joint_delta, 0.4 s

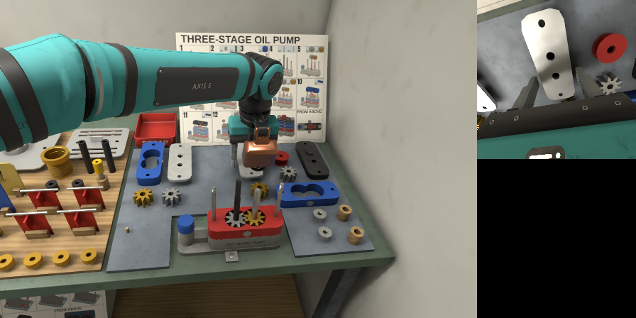R joints -4 14 91 0 75 131, 793 54 28, -1 0 -100, 80 -60 0, 69. Camera 337 -333 512, 57 53 -63, 71 -70 5

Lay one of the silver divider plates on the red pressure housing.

R501499502504497498476
